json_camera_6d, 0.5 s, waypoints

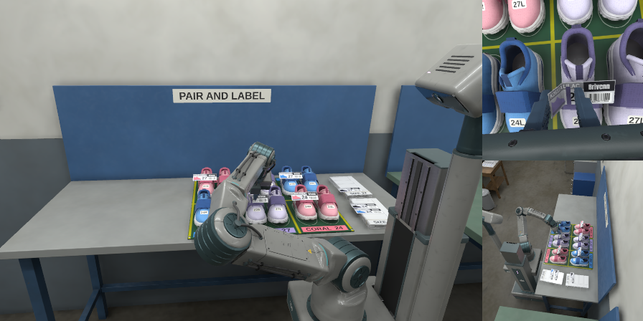R 31 128 1094, -13 64 76, 99 3 15, 30. Base. Camera 585, 1 -94 -34
{"arm": {"position": [0.031, 0.128, 1.094], "rotation": [-0.076, -0.767, 0.637, 0.988, 0.028, 0.151], "gripper": 0.030}, "base": [0.000, 0.000, 0.000]}

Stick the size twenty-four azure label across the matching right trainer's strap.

{"arm": {"position": [0.025, 0.128, 1.093], "rotation": [-0.075, -0.768, 0.636, 0.988, 0.028, 0.150], "gripper": 0.048}, "base": [0.000, 0.000, 0.000]}
